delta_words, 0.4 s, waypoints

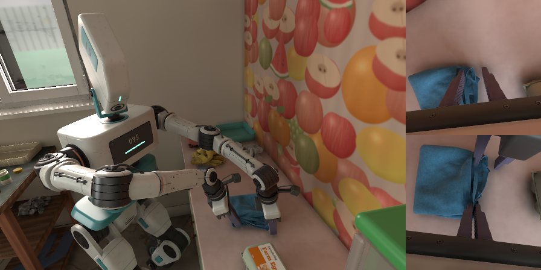R 77 676 659, 40 91 12, -2 14 -99, 6. L 198 681 639, 16 97 20, -2 21 -98, 41. Base. Camera 701, -3 43 90, 100 8 0

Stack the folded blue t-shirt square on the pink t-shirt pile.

R down 1 tipaway 0 close 1 L down 4 away 4 tipaway 0 close 12 B500500500
